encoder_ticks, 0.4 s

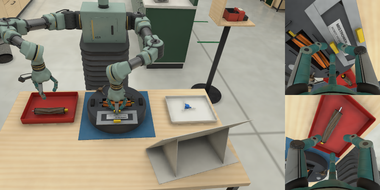R joints 103 52 -103 101 -115 103 16, 496 -304 947, 0 0 -100, -100 1 0, 66, tips 0 -41 147, 35 20 147, -35 20 147. L joints 90 14 -94 68 -122 105 20, 595 65 901, 0 0 -100, 100 -2 0, 31, tips 0 23 146, 20 -12 146, -21 -12 147. Torso joints 330. Base. Camera 1431 58 1720, -75 12 -65, 11 99 6
3221,2645,874,3202,736,3223,2232,66,0,-41,147,35,20,147,-35,20,147,3077,2202,982,2818,665,3242,2274,31,0,23,146,20,-12,146,-21,-12,147,330,0,0,2048

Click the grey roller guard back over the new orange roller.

3221,2645,874,3202,736,3223,2232,66,0,-41,147,36,20,147,-35,21,147,3077,2205,983,2822,665,3241,2276,20,0,18,146,15,-9,146,-14,-8,146,330,0,0,2048
